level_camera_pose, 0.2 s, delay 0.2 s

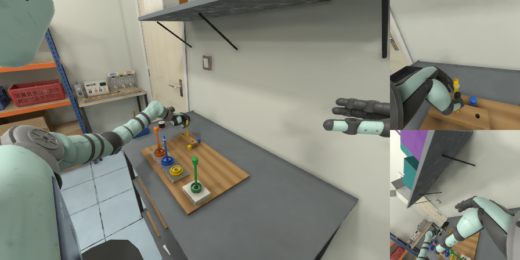R 186 96 211, -74 5 67, 67 6 74, 81, tips 13 -10 103, 18 89 104, 3 90 105. L -52 439 855, 62 75 -24, -36 0 -93, 0, tips 15 -28 91, 16 -45 92, 6 -35 61. Base. Camera 548, -2 48 88, 100 3 0
R546524303426505567567506574081t500500500i500500500m500500500 L487610464562575476464500407000t500500500i500500500m500500500 B500500500

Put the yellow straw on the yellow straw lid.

L487599461t501497499i501503498
